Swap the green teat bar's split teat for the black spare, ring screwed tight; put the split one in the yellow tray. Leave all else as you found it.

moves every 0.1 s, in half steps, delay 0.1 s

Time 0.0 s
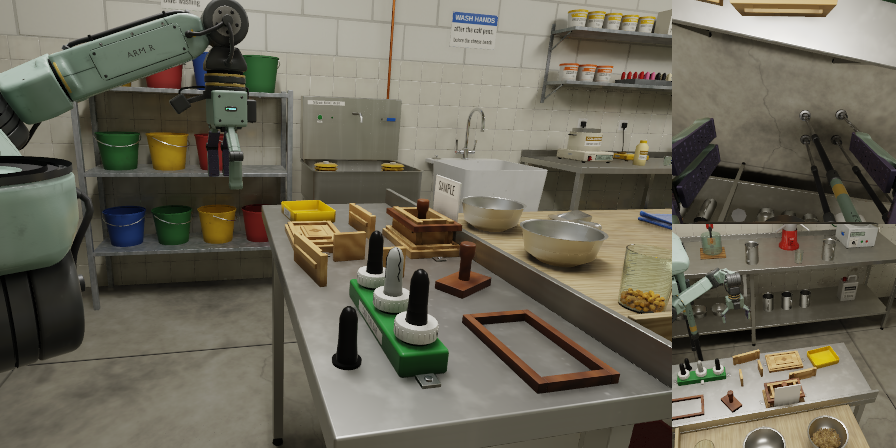C516 R456534435500600500540500408120e383511397

hold
B500501500
B501505500
B502510500
B503516500
B504520500
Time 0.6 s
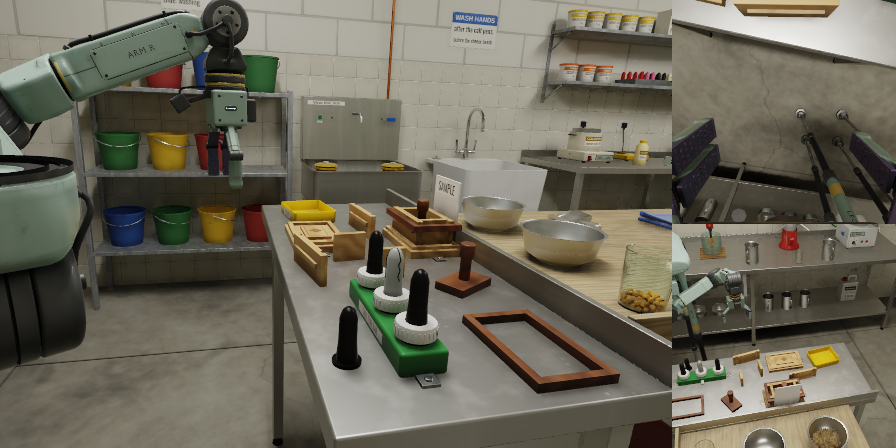C516 R456534436500600500540500408120e383510399

B505525500
B506529500
B506533500
B507537500
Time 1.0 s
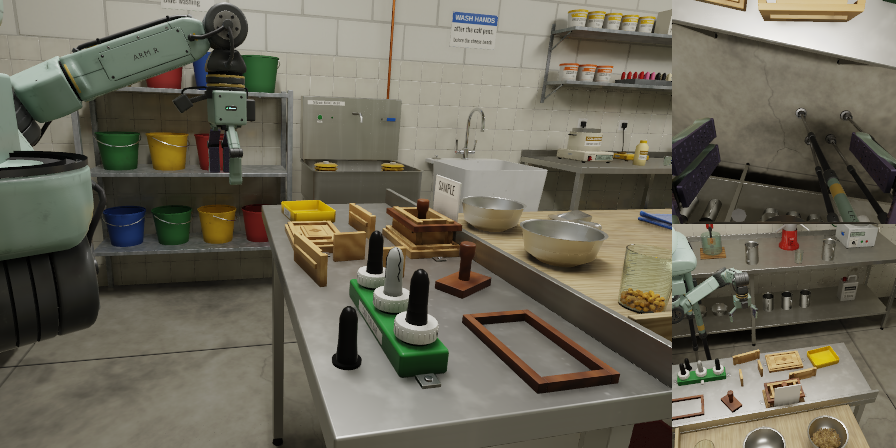C516 R454534446500600500540500408120e381510409

B507539500
B508541500
B508543500
B508544500
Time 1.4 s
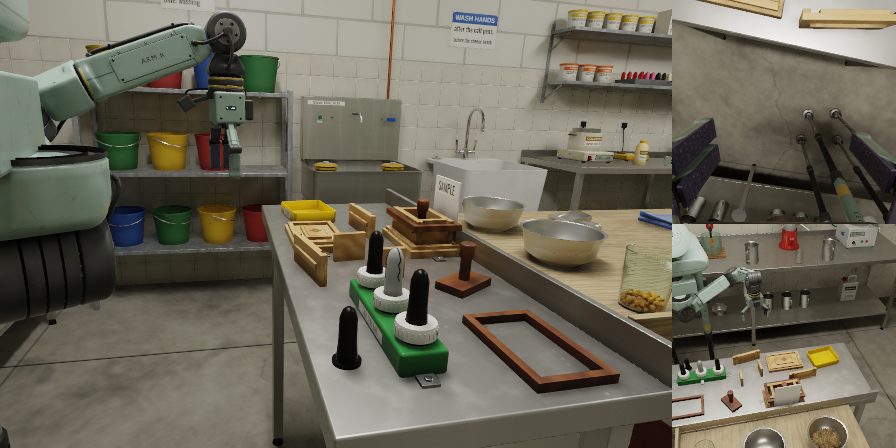C516 R450534462500600500540500408120e377510425

B509546500
B509545500
B508544500
B508543500
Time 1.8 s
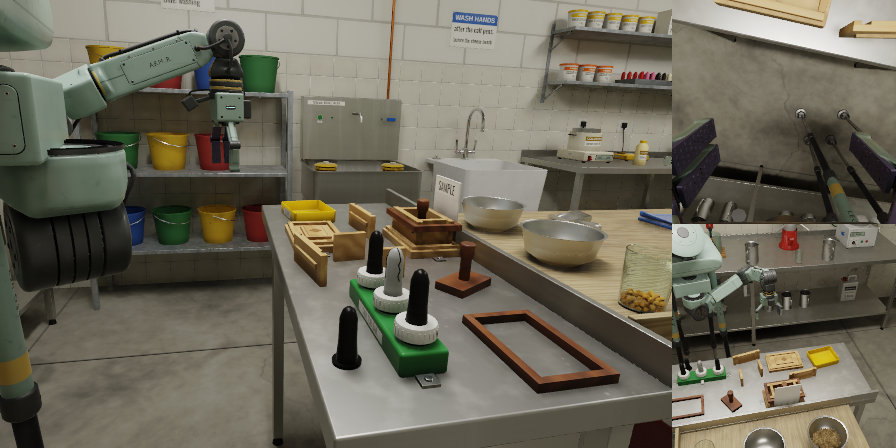C516 R446534481500600500540500408120e373511443

B508541500
B508538500
B507536500
B506532500
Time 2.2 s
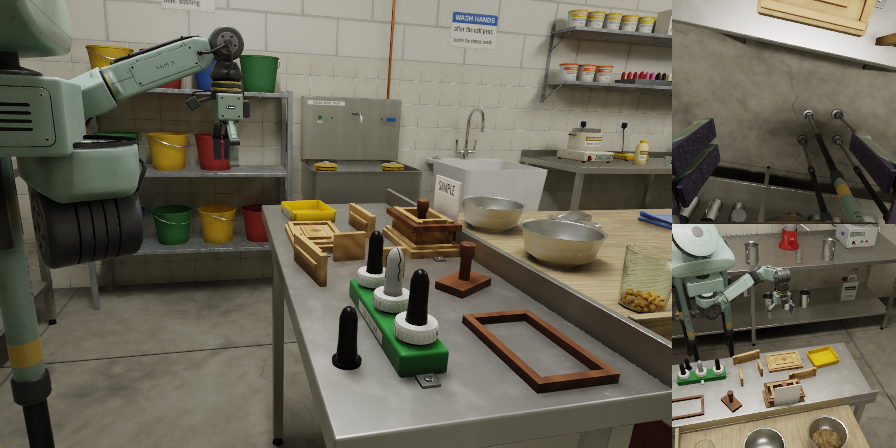C516 R442534498500600500540500408120e369511461

B505529500
B504524500
B504519500
B503514500
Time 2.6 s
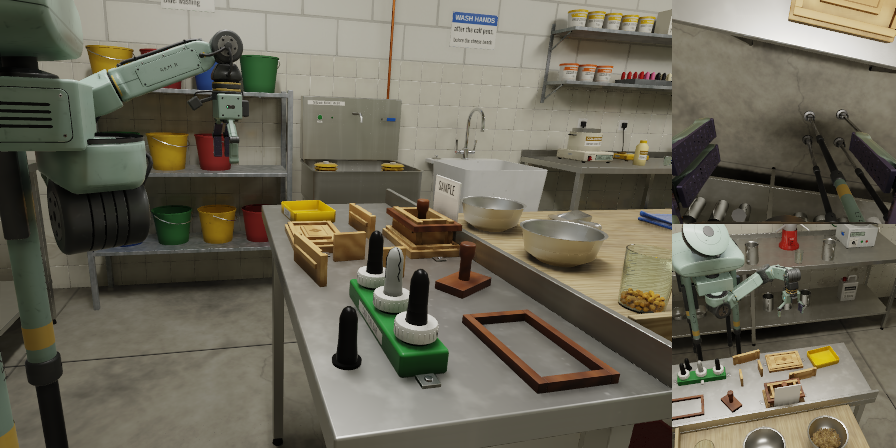C516 R439534510500600500540500408120e366511473

B502510500
hold
hold
hold
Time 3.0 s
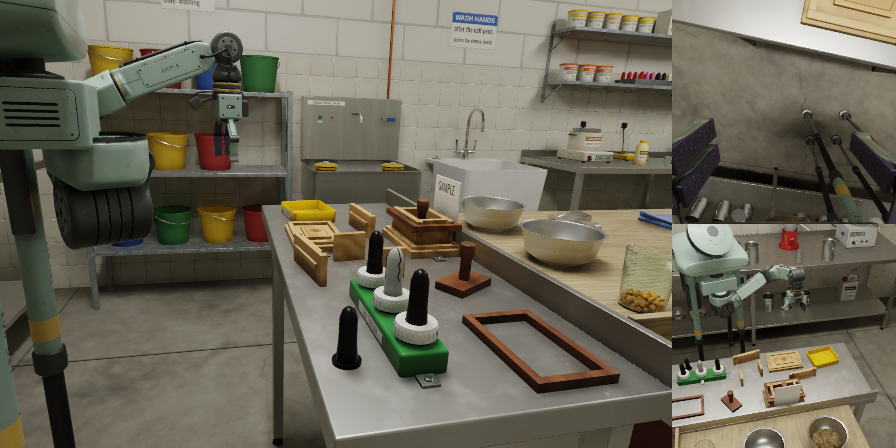C516 R438534515500600500540500408120e365511477

hold
hold
R516500478500524500460e499480490
R533500454500550500460e502466486
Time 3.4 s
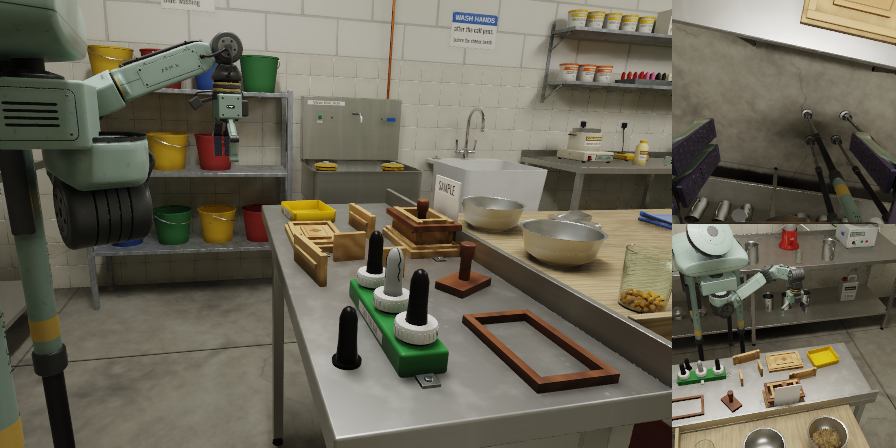C516 R438534515500600500540500408120e365511477

R553500428500576500460e509466491
R561502415500590500460e521492512
R566502406500598500460e533514531
R568502406498602500464e539496524
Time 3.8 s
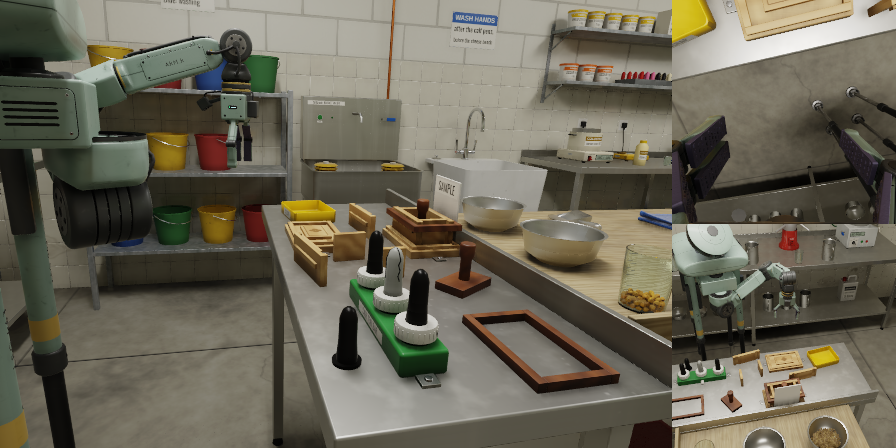C516 R448534501500600500493500400102e367505476

R570502404498604500500e549488525
R568500404498602498500e560502536
R570502404498602498500e575516546
R568502408500602500500e590516547
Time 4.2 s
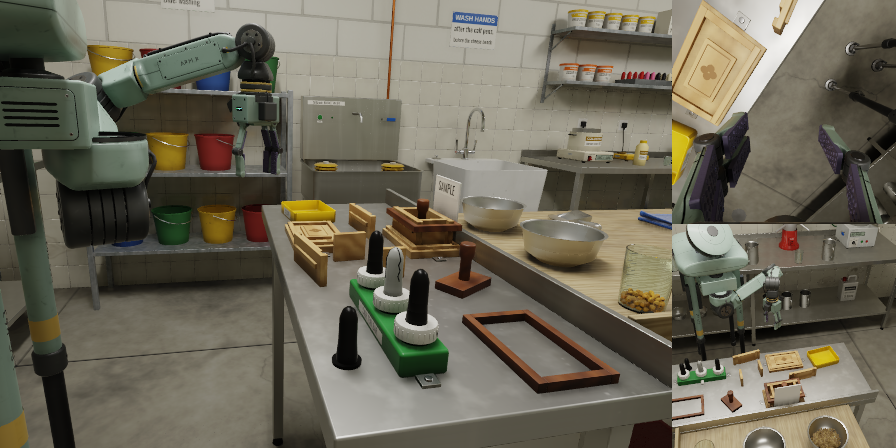C516 R462535481500600500427500432066e378505483

R570502404500604500500e588490529
R568500404498602500500e591484520
R568500404498602500500e607496523
R568502404498602498500e623512525
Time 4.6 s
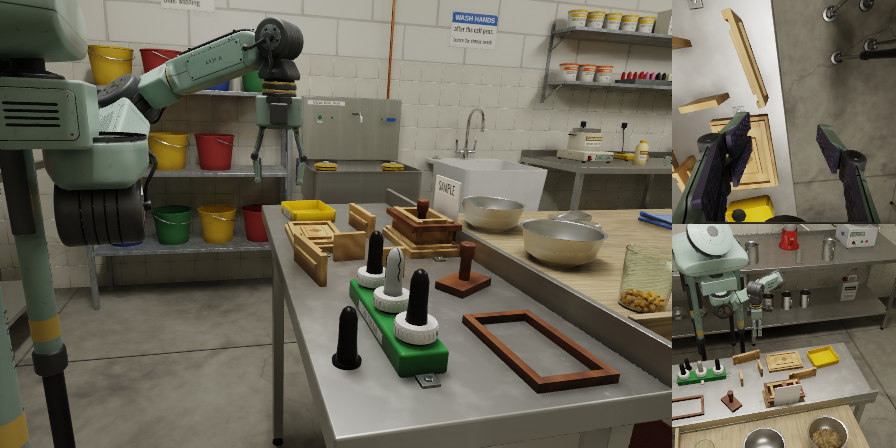C516 R476535462499600501400499498066e396504489

R568502408498600498500e628514516
R570502404498602498500e637516505
R568502406500600500500e632506490
R568502406500602500500e618488475
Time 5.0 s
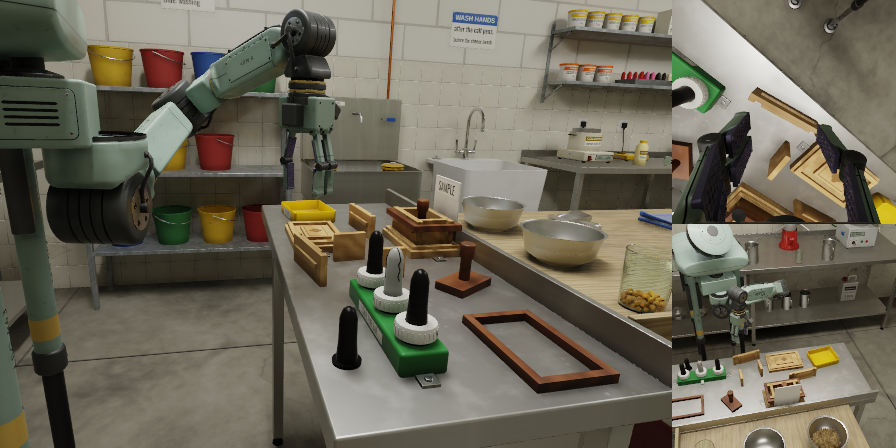C516 R490535442500600500425500566066e423506493

R566500406498600498500e613490466
R566502406498600498500e620508461
R570502406498602498500e628520452
R568502408500600498500e623522442
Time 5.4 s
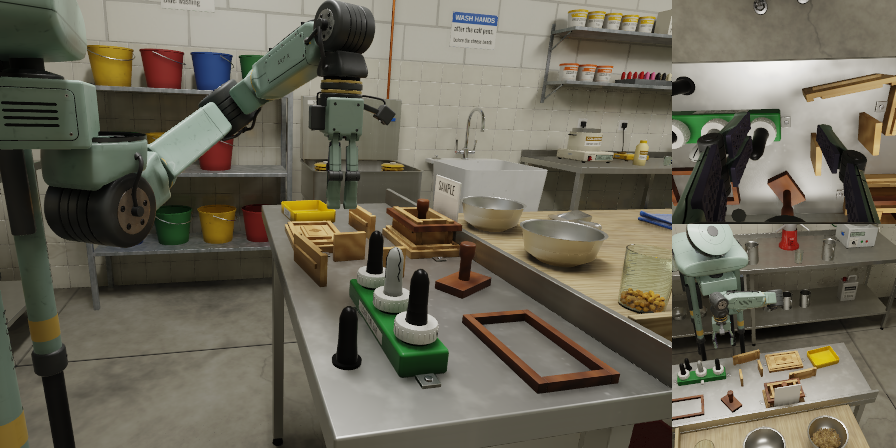C516 R504535422500600500490500599066e449506486

R568502406500600498500e616524435
R561504415500590498500e597520433
R549510434498560498500e569516446
R532518458500524498500e537512470
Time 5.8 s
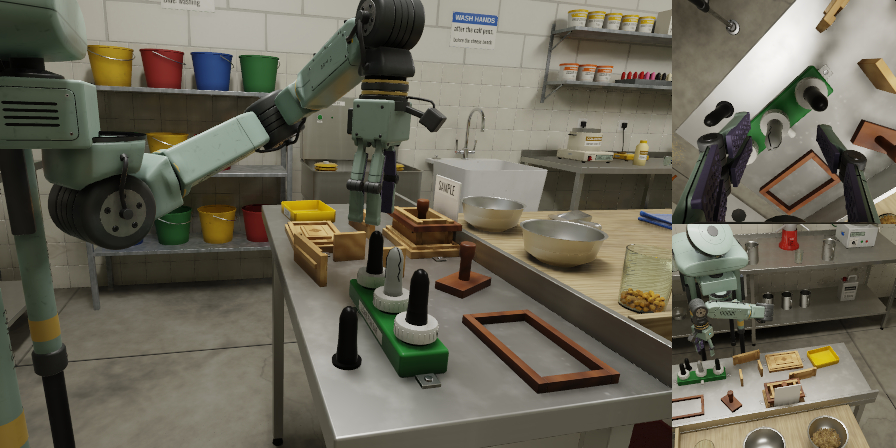C516 R518536403499600500557500582066e473510472

R516522480500506498500e517510488
R507524491e506510499
R502516500
hold
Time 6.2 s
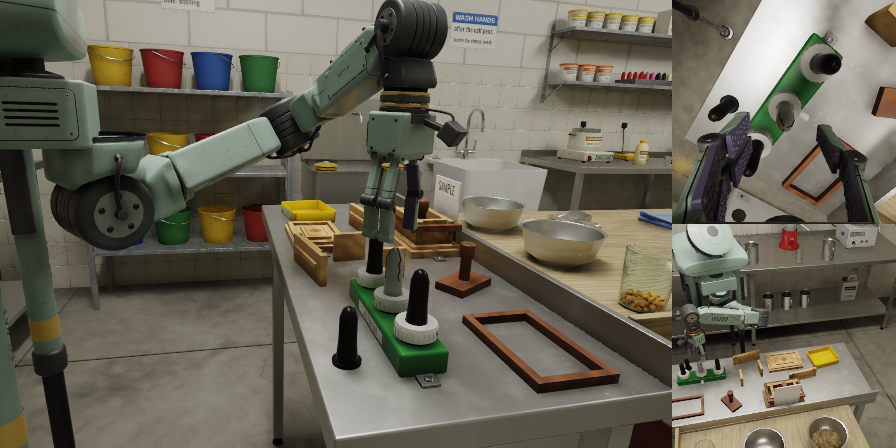C516 R523540397500600500566500575066e479512468

hold
hold
R500524500e495504507
R502552500e487496511
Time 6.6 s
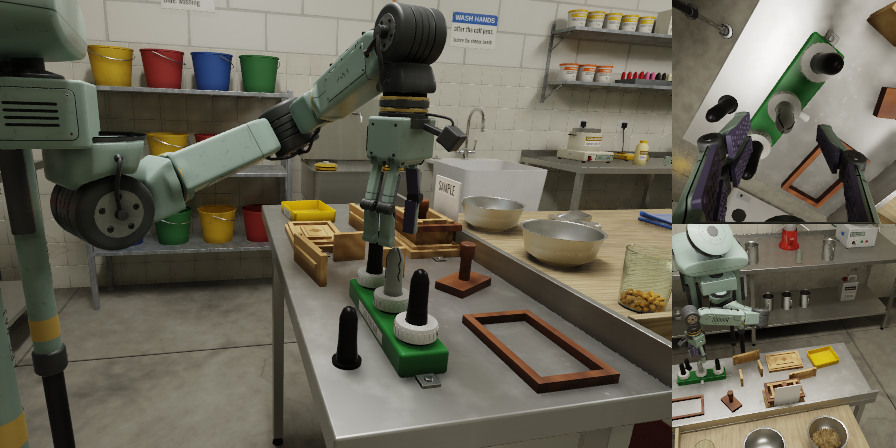C516 R523541397500600500566500575066e479513468

R502576500e488508515
R502582498e498528514
R500572498e501534512
R500554498e503526508
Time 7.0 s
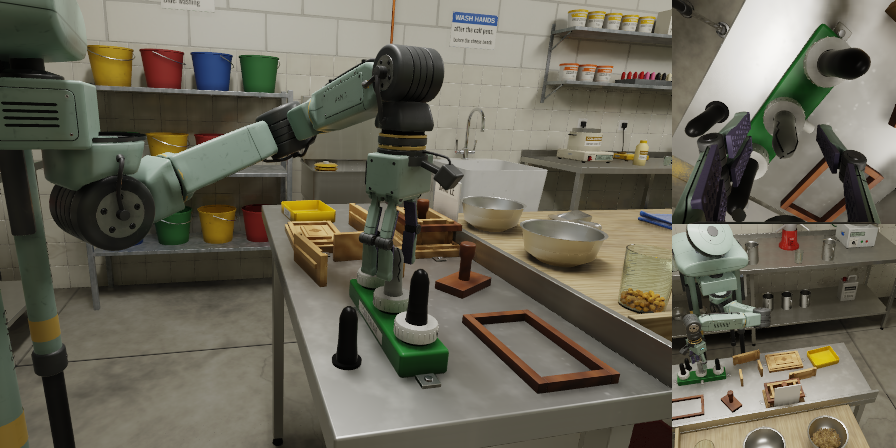C516 R523555397500600500566500575066e477515471

R500536500e501518506
R500528500
hold
R500504500
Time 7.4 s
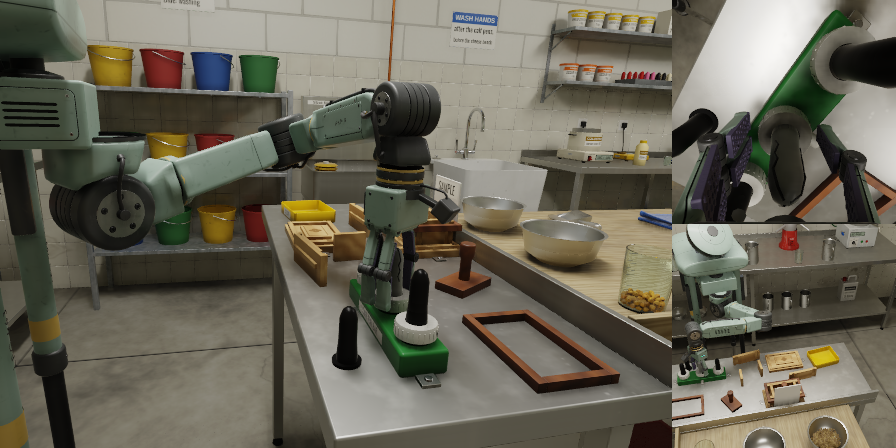C516 R523564396500600500566500575066e477520472

hold
hold
R500500500500504500460
R500500500500506500460
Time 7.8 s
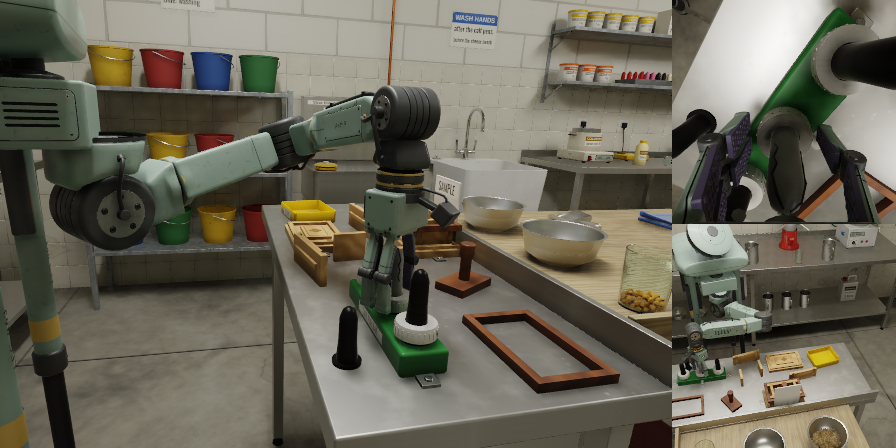C516 R523564396500600500566500575066e477520473

R500500500500504500460
R500500500500502500460
R500500498500500500460
R500502498500500500490
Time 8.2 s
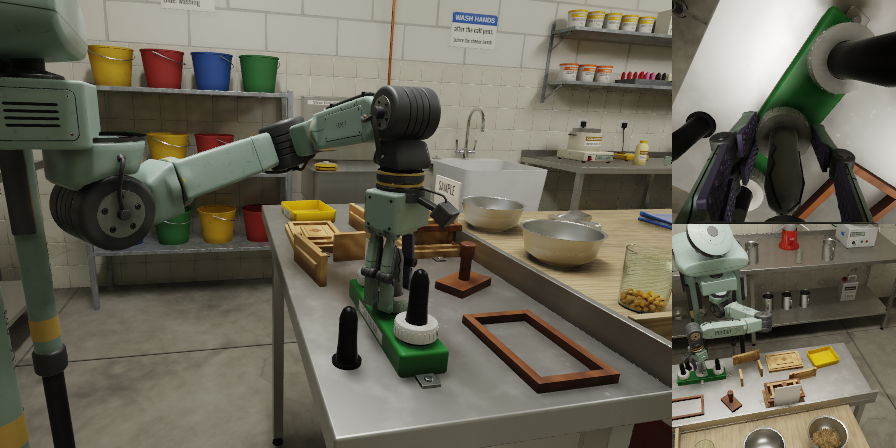C516 R523564397500600500568500574052e477520473

R500502498500500500490
R500502498500500500490
hold
hold
R500500498500456500500e496484498
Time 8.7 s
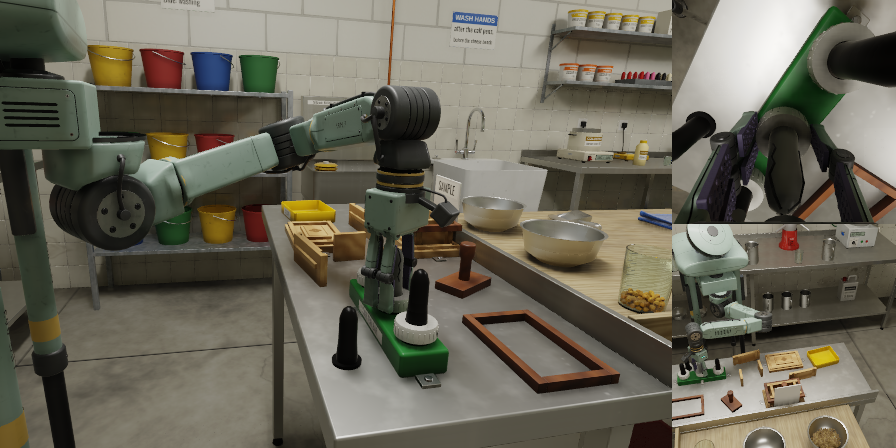C516 R523564397500600500568500574052e477520473

R500500498500410500500
R500500498498390500500e488464497
R500500498498388500500
R500500498498388500500e485460496
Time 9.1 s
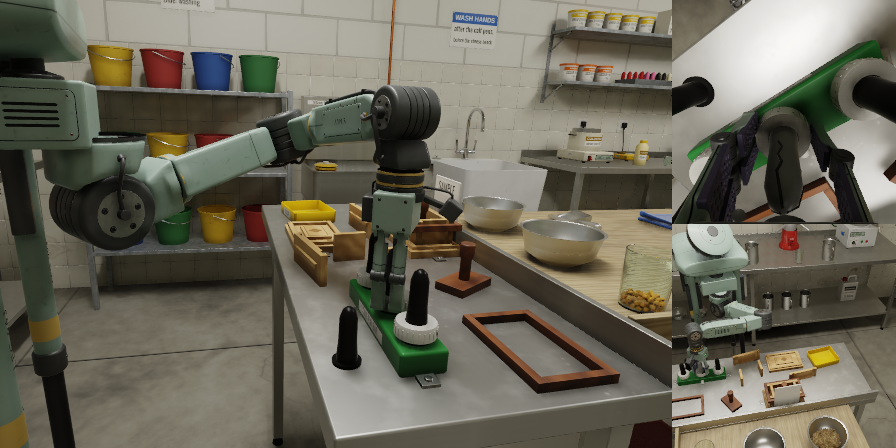C516 R523564396500600500523500597052e476516472

R500500498498388500500
R500500500498388500500e496492500
R500500500498388500500
R500500500498386500500e500508504
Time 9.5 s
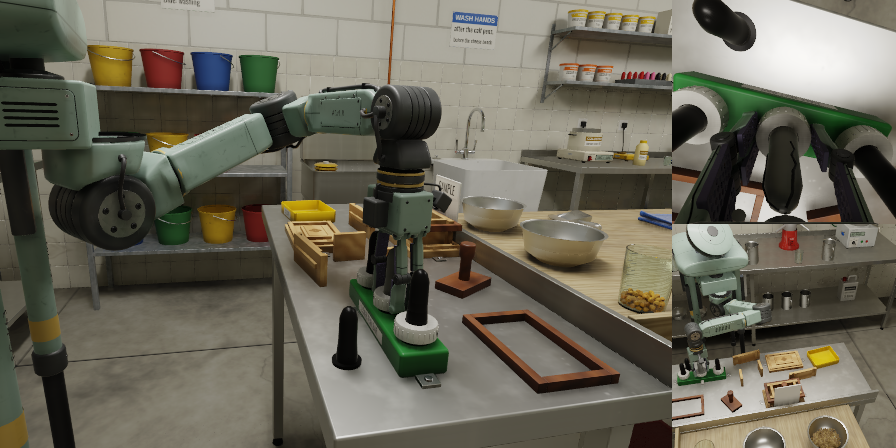C516 R523564396500600500447500585052e474510472

R500500500500388500500
R500500502500386500500e498502502
R500500502500386500500e498502502
R498500502500388500500
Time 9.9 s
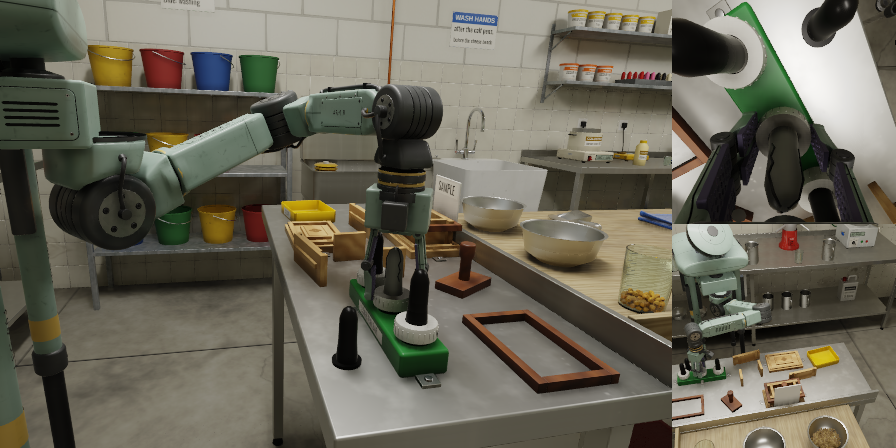C516 R523564396500600500402500519052e474509471

R498500502500386500500e498502502
R498500502500388500500e500504502
R496500502502386500500e502510504
R496500502502388500500
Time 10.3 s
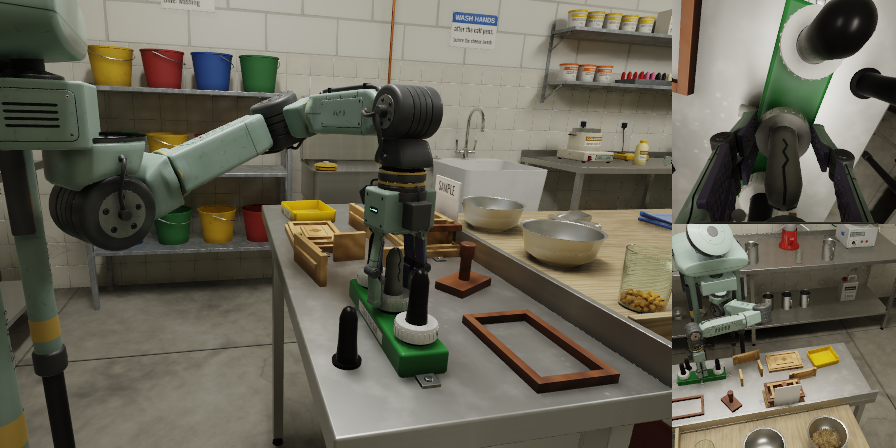C516 R524564396500600499418500442052e474510472

R496500502500390502500e500504502
R496500502500388502500
R494500503500388502500e500500500
R494500501500386502500e500502500
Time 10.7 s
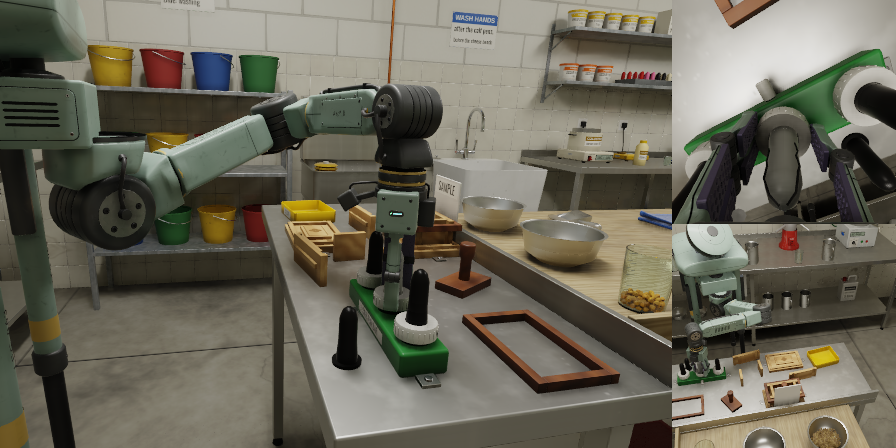C516 R524564396501600500485500401052e474509472

R494500501500388502500
R494500501500390502500e500500500
R494500501500388502500e502506502
R494500499498388502500e504514504
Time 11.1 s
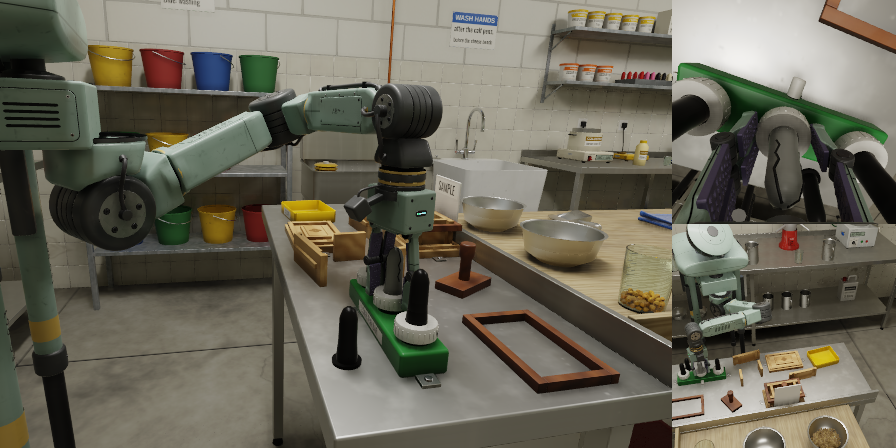C516 R524564396501600500562500421052e473509471

R494500499498388502500
R496500498498388502500
R496500498500394500510
R496500498500434500500
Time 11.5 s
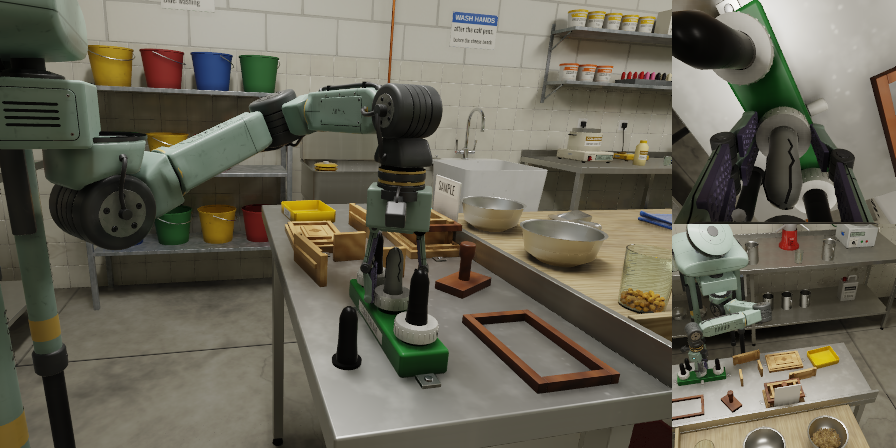C516 R524564397500600500599500489052e473507471

R498500498498486500500
R500500500498546502500e504514504
R500500500500588500500
R500500500500610500500
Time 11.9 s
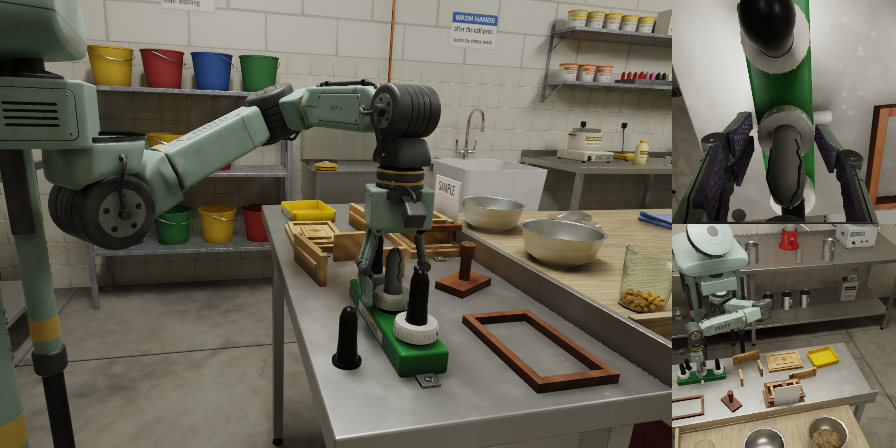C516 R523564396500600500600500505062e472506471

R500502500500614500500e517544506
R500502500500616500500
R500500500500616500500e514534500
R500500500500616500500
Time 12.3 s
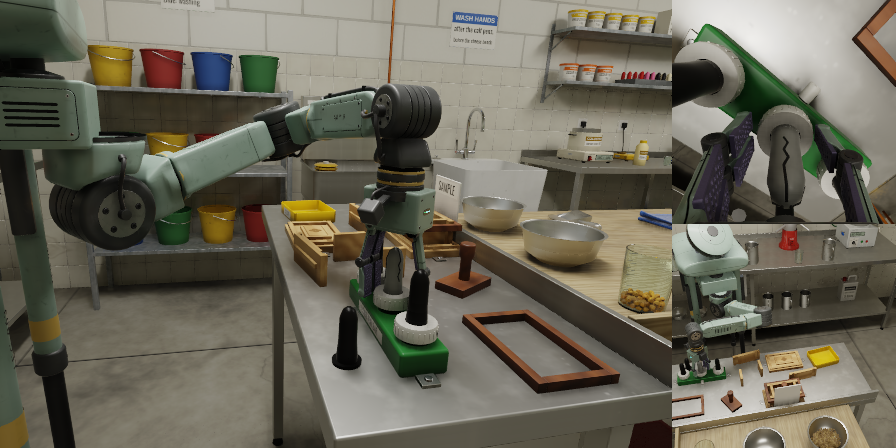C516 R523564396500600500573500432062e476515472

R500500500502614500500e510524499
R500500500500616498500e500500500
R500500500500616500500
R500500500500612500500e500498500
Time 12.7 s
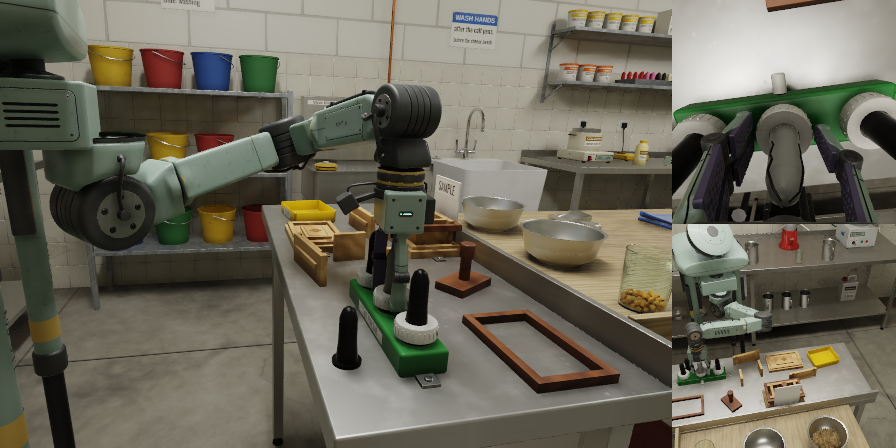C516 R523564396500600500498500400062e477519473

R500502500500614500500e498496500
R500500500500614500500e500500500
R500500500500614500500e500496498
R502500500500614500500e500498500
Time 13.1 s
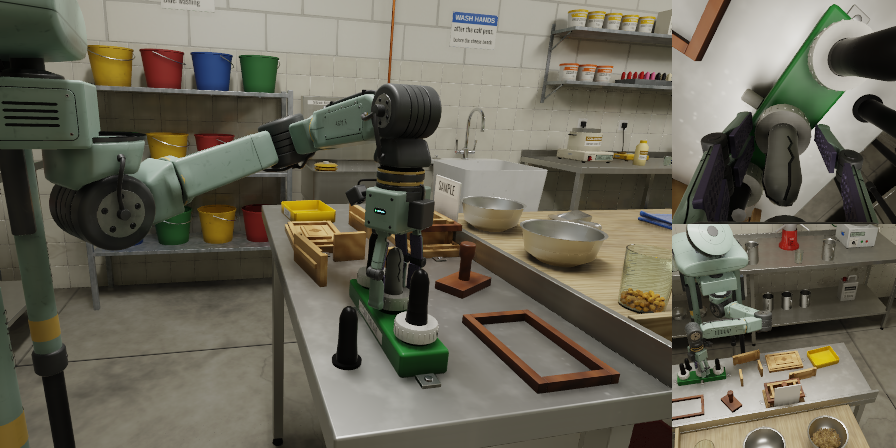C516 R523564396500600500426500433062e477520473

R500500500500616498500e502506500
R500500500500614498500e498496500
R500500500500614500500e500500500
R500498500500616500500e498490498
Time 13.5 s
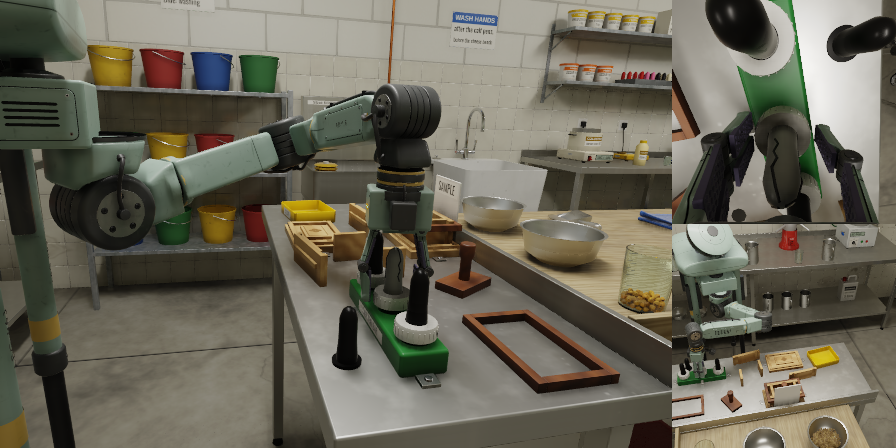C516 R523564396500600500400500508062e477520473

R500500500500614500500e500500500
R500500500500614498500e502506500
R500500500500616500500e500498500
R500500500500612500500e502500498
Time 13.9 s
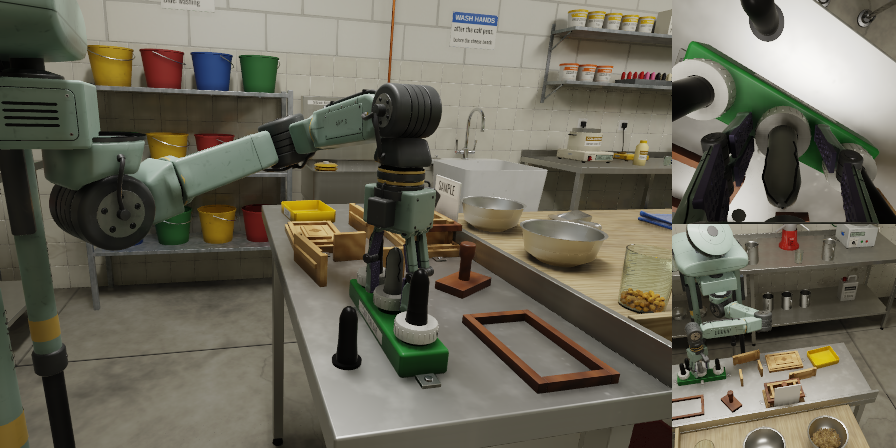C516 R523564396500600500439500579062e477520473

R500500500500608500460e500500500
R500502500500572500460
R500500500500534500460
R500500500500508500460
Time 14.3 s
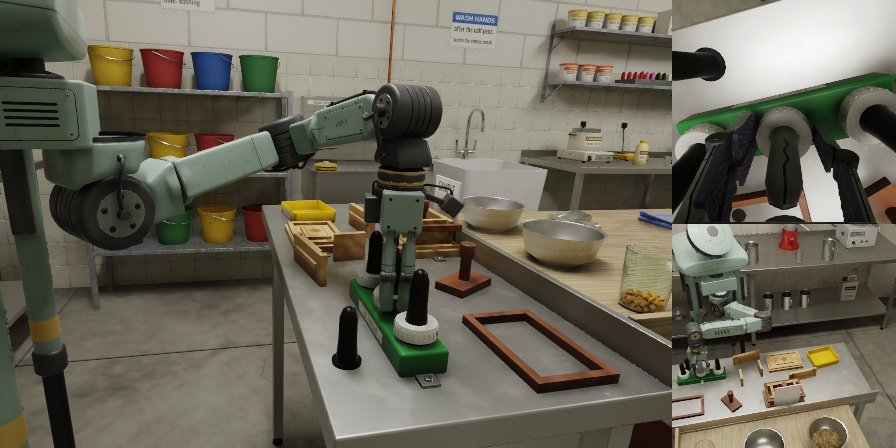C516 R523564396500600500505500600054e478520472

R500500500500502500490
R500500500500500498490
R500500500500500500490
hold
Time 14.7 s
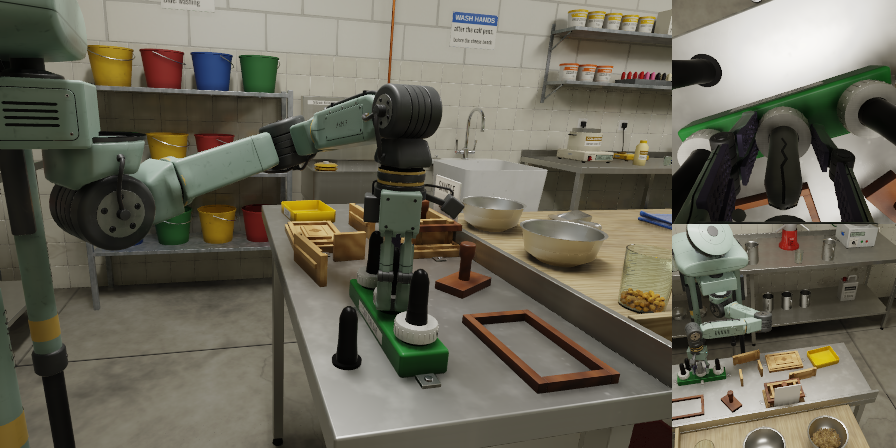C516 R523564396500600500509500600052e478520472

hold
hold
R500500498500454500500e492480501
R500500498500406500500
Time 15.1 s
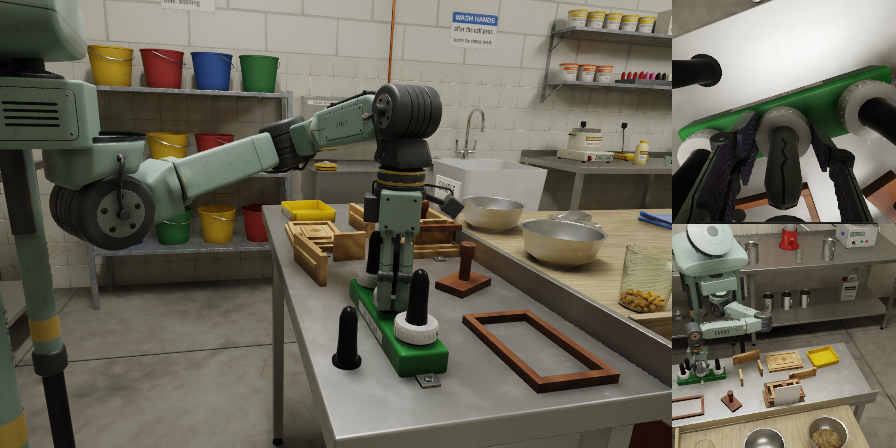C516 R523564396500600500506500600052e478520472

R500500500500384500500e486460498
R500500500500384500500
R500500500500382500500e483456496
R500500500500386500500e492476497
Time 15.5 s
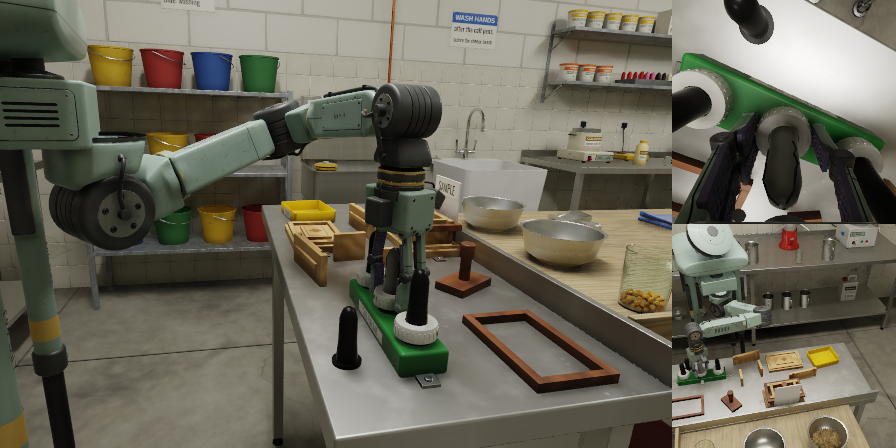C516 R523564396500600500432500573052e475513472

R500500500500384500500e496490498
R498500502500384500500
R498500502500382500500e500500500
R498500502500384500500e502504500
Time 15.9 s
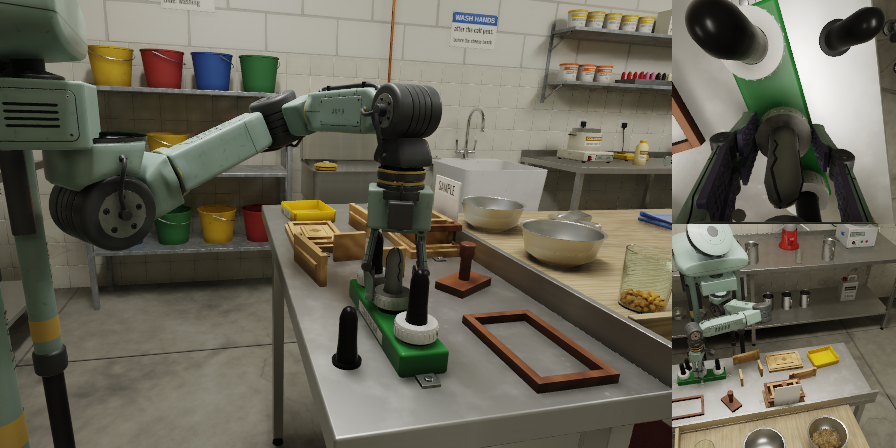C516 R523564396500600499400500499052e473509471

R498500502500384500500e504510502
R498500502500384502500
R496500502500382502500e502506500
R496500502500384502500
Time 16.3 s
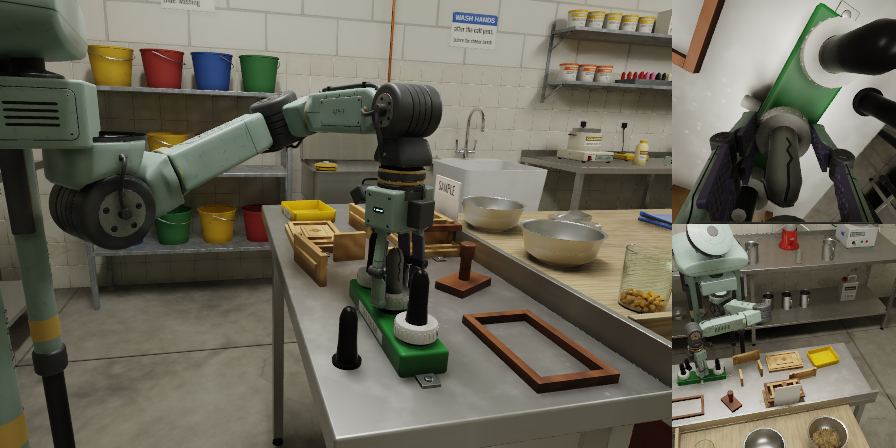C516 R524564396501600500434500425052e474509472

R496500502500386502500e502504500
R496500500500384502500
R496500500500384502500e504510502
R496500500500384502500
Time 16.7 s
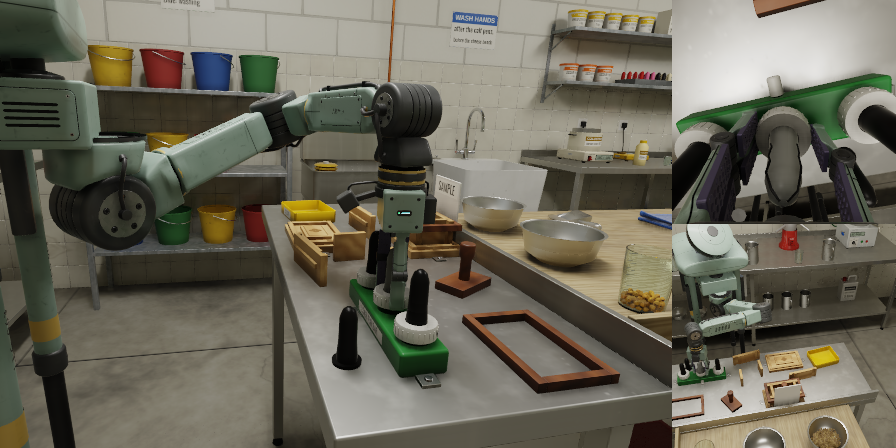C516 R524563396501600500511500401052e474509471

R496500500498386502500e500504502
R496500500498384500500e500502502
R496500500498384502500e502510504
R496500498498384500500e500506502
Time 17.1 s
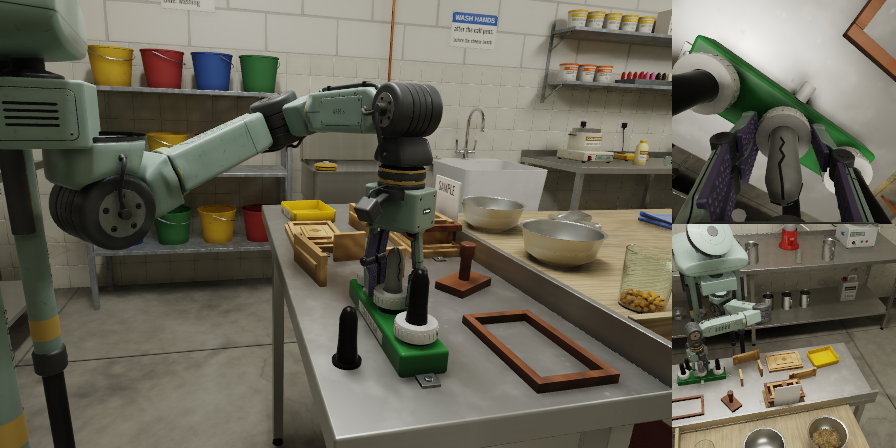C516 R524563396500600500580500440052e474509471

R496500498500382500500
R496500498500392500510
R496500498500434500500
R496500498500486500500
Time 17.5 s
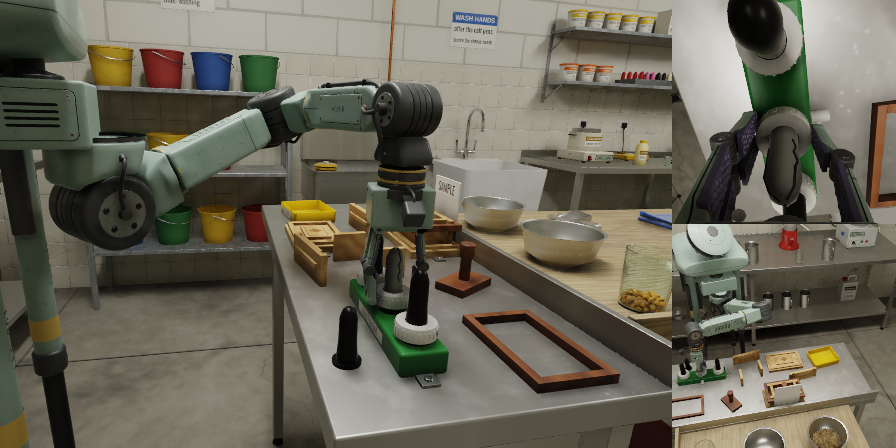C516 R523563396500600500599500515054e473507471

R500498500500546500500e504514504
R502500500500590500500
R500500500500612500500e515540506
R500500500500614500500
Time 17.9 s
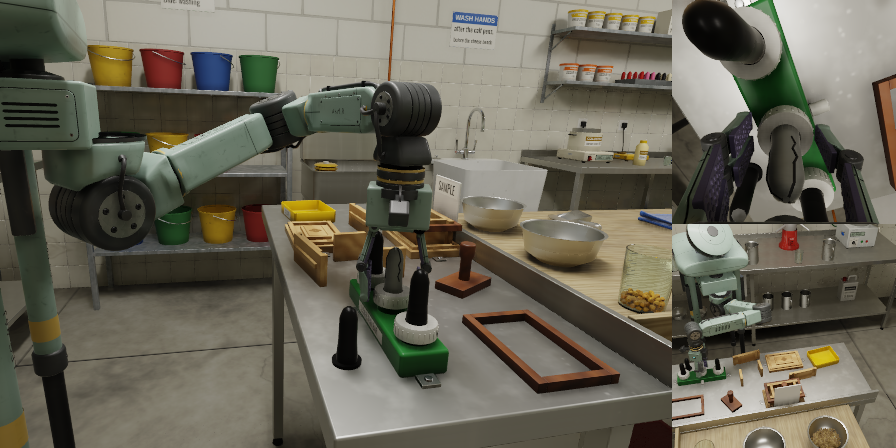C516 R523563396500600500597500476062e474509471

R500500500500614500500e514536502
R500500500500616500500
R500500500500614500500e512534501
R500500500500616500500e504506498
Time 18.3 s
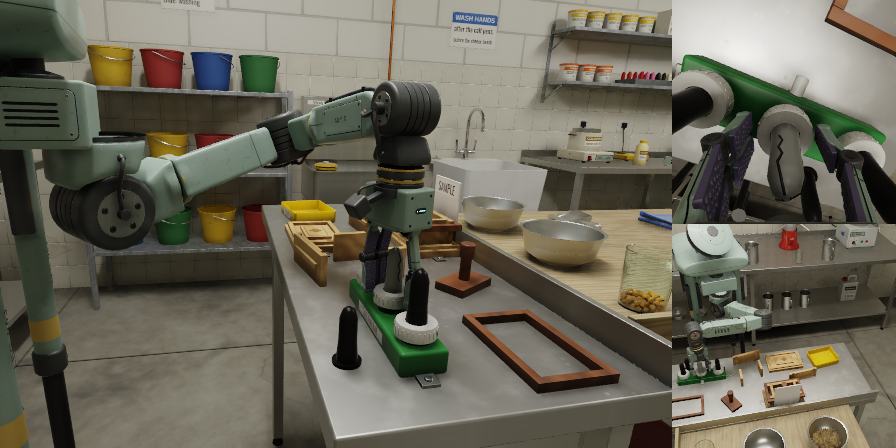C516 R523563396500600500548500412062e477517472

R500502500500614500500e502500498
R500500500500612500500e502504500
R500500500500612500500e498494500
R500500500500616500500
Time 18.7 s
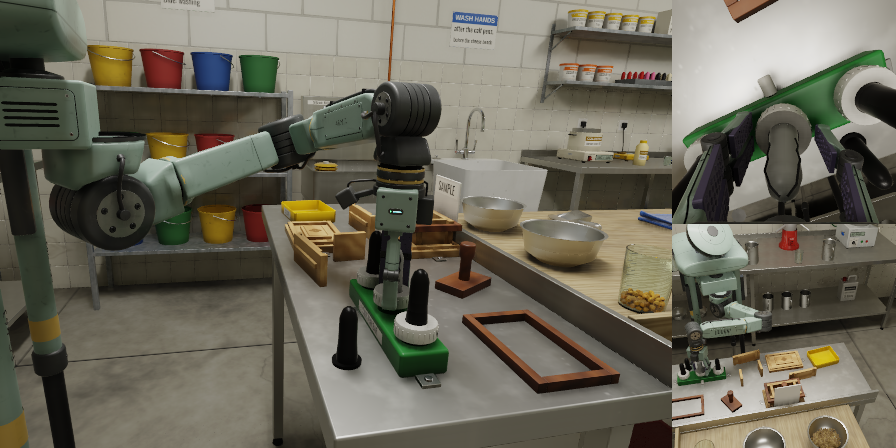C516 R523563396500600499469499405062e477520472

R500500500500614500500e498490498
R500502500500616500500e500496498
R500498500502616498500e500500500
R500500500500614500500e500498500
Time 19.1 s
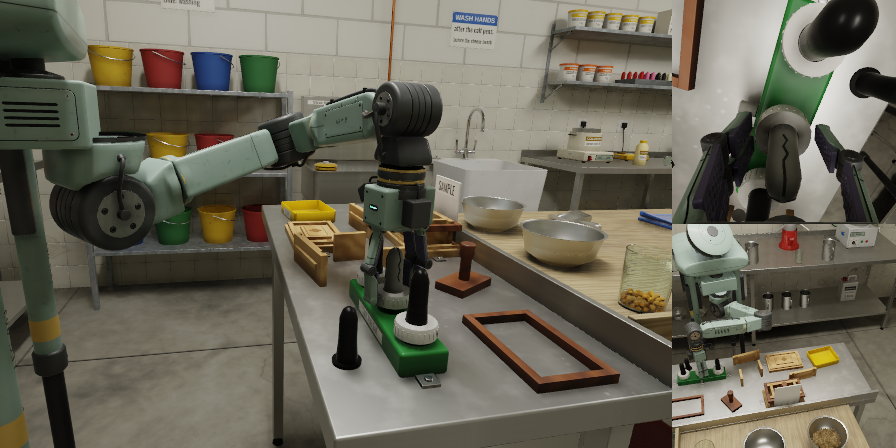C516 R523563396500600500409500458062e477518472

R502500500500614500500e502504500
R500500500500614500500e500500500
R500500500500616500500e498496500
R500500500500612500500e500500500
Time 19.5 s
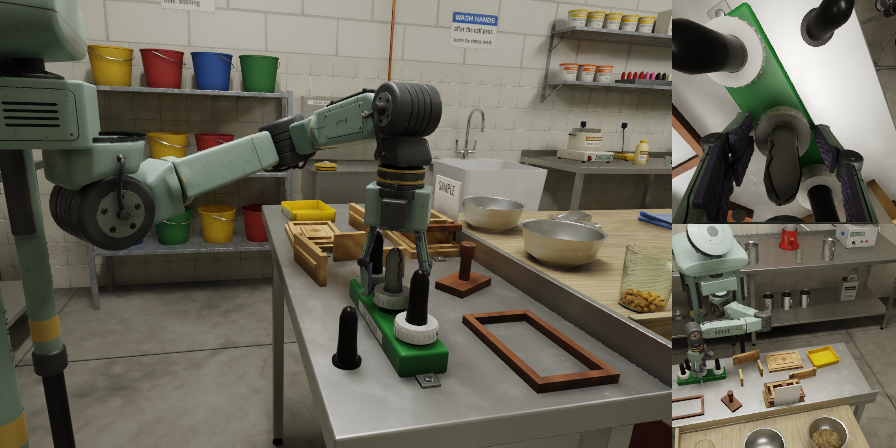C516 R523563396500600500408500539062e478519472

R500500500500614500500e498496500
R500500500500608500460e500500500
R500500500500572500460
R500500500500532500460
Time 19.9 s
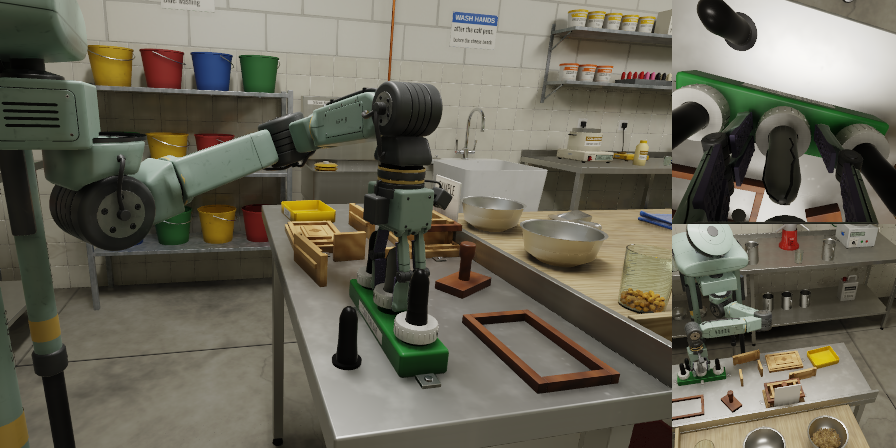C516 R523563396500600500461500592059e477519472

R500500500500508500460
R500500500500500500490
R500500500500500500490
R500500500500500500490
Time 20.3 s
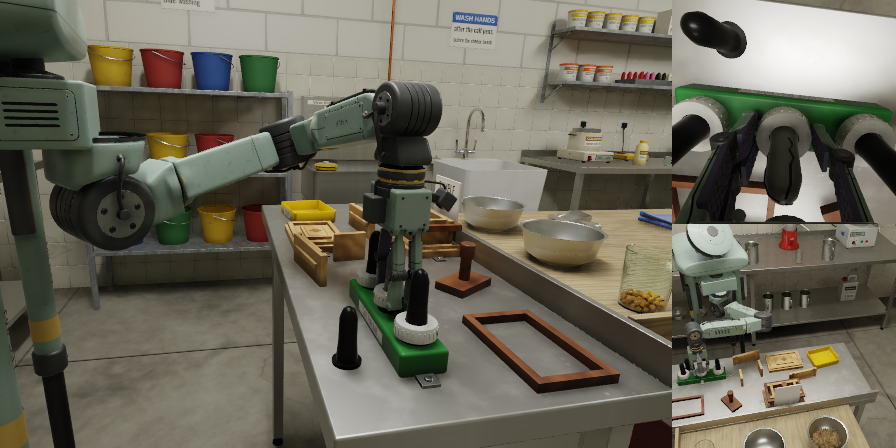C516 R523563396500600500467500595052e478520472

hold
hold
R500500500500454500500e494484501
R500500500500408500500
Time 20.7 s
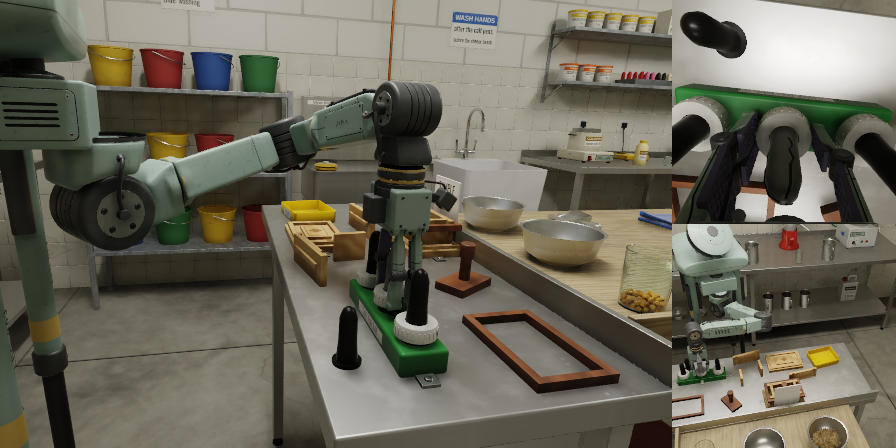C516 R523563396500600500465500594052e478520472

R500500500500386500500e484460500
R500500502500384500500
R498500502500384500500e483458496
R498500502500384500500e490476499
